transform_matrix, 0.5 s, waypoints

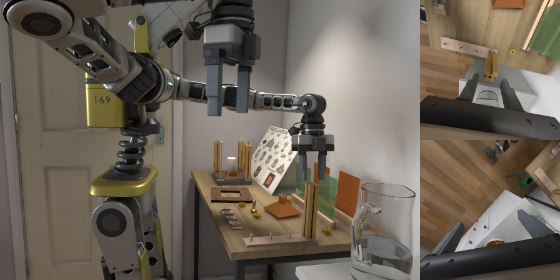R 268 -442 1183, 0 0 -100, 44 90 0, 110. L 540 -96 976, 2 -14 -99, 98 18 0, 45. Base. Camera 232 -939 1199, 1 99 -14, 100 0 2
right matrix: -0.896 0.443 0.001 0.268 0.443 0.896 0.000 -0.442 -0.001 0.001 -1.000 1.183; gripper: 0.110
left matrix: -0.177 0.984 0.024 0.540 0.975 0.178 -0.135 -0.096 -0.137 -0.001 -0.991 0.976; gripper: 0.045
base: 0.000 0.000 0.000

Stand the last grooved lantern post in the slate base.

left matrix: -0.177 0.984 0.024 0.540 0.975 0.178 -0.136 -0.096 -0.138 -0.001 -0.990 0.924
